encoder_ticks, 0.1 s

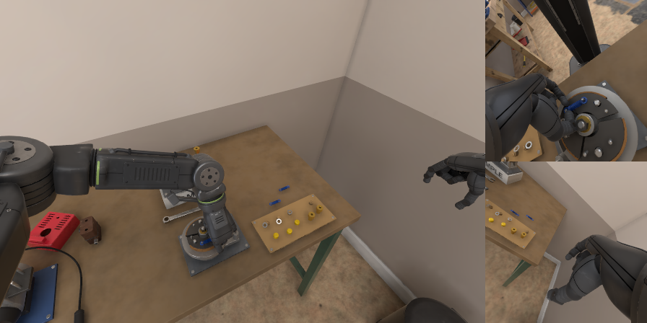R joints 119 101 -109 116 91 -64 -3, 421 -427 247, 0 0 -100, 95 31 0, 39, tips 13 4 104, 13 74 105, 5 37 63, -8 33 55, -18 33 50. L joints 89 25 -112 96 111 -68 -87, 423 61 71, 20 17 -96, 84 48 26, 4, tips 15 -26 91, 16 -50 91, 6 -37 55, -8 -36 47, -19 -35 43. Torso joints 733. Base. Camera 136 -5 609, 73 -2 -68, -3 -100 0
3404,3198,808,3365,3083,1321,2017,39,13,4,104,13,74,105,5,37,63,-8,33,55,-18,33,50,3061,2330,776,3135,3305,1279,1062,4,15,-26,91,16,-50,91,6,-37,55,-8,-36,47,-19,-35,43,733,0,0,2048

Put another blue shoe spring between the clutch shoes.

3404,3198,808,3366,3083,1321,2017,39,13,4,104,13,75,105,5,37,62,-8,34,55,-18,33,50,3066,2333,779,3140,3309,1275,1065,4,15,-27,91,15,-51,91,6,-37,56,-9,-36,48,-19,-35,44,733,0,0,2048
